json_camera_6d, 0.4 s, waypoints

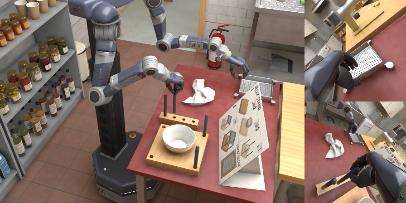R 109 -53 1608, 11 73 68, 89 -38 26, 5, tips 16 36 124, 25 60 126, 6 53 124, -10 40 60, -21 40 55. L 500 -145 1920, 25 79 55, -92 1 40, 32, tips 15 -23 124, 21 -71 125, 5 -70 125, -12 -71 121, -28 -73 109. Base. Camera 1205, 0 -77 -64
{"right": {"position": [0.109, -0.053, 1.608], "rotation": [-0.446, -0.573, 0.688, 0.888, -0.378, 0.261], "gripper": 0.005, "thumb": [0.016, 0.036, 0.124], "index": [0.025, 0.060, 0.126], "middle": [0.006, 0.053, 0.124], "ring": [-0.010, 0.040, 0.060], "little": [-0.021, 0.040, 0.055]}, "left": {"position": [0.500, -0.145, 1.920], "rotation": [-0.310, 0.609, -0.730, -0.916, 0.013, 0.400], "gripper": 0.032, "thumb": [0.015, -0.023, 0.124], "index": [0.021, -0.071, 0.125], "middle": [0.005, -0.070, 0.125], "ring": [-0.012, -0.071, 0.121], "little": [-0.028, -0.073, 0.109]}, "base": [0.000, 0.000, 0.000]}

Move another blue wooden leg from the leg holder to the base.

{"right": {"position": [0.086, -0.061, 1.533], "rotation": [-0.446, -0.574, 0.687, 0.888, -0.380, 0.259], "gripper": 0.000, "thumb": [0.016, 0.050, 0.119], "index": [0.022, 0.049, 0.122], "middle": [0.006, 0.048, 0.123], "ring": [-0.010, 0.041, 0.057], "little": [-0.021, 0.041, 0.052]}, "left": {"position": [0.500, -0.146, 1.920], "rotation": [-0.310, 0.609, -0.730, -0.917, 0.013, 0.400], "gripper": 0.032, "thumb": [0.015, -0.024, 0.124], "index": [0.021, -0.071, 0.125], "middle": [0.005, -0.070, 0.125], "ring": [-0.012, -0.070, 0.121], "little": [-0.028, -0.072, 0.109]}, "base": [0.000, 0.000, 0.000]}
